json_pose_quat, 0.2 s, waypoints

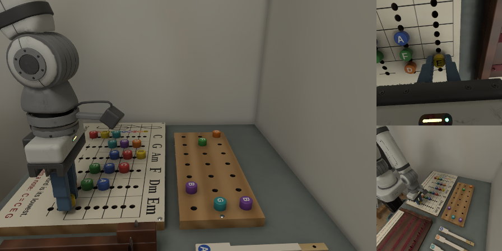R 406 -40 23, -1 0 -100, 0 -100 0, 21. Camera 571 -434 305, 8 93 -37, 100 -7 2
{"arm": {"position": [0.406, -0.040, 0.023], "rotation": [0.001, 1.000, 0.000, -0.003], "gripper": 0.021}}

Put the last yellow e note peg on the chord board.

{"arm": {"position": [0.406, -0.040, 0.016], "rotation": [0.001, 1.000, 0.000, -0.001], "gripper": 0.012}}
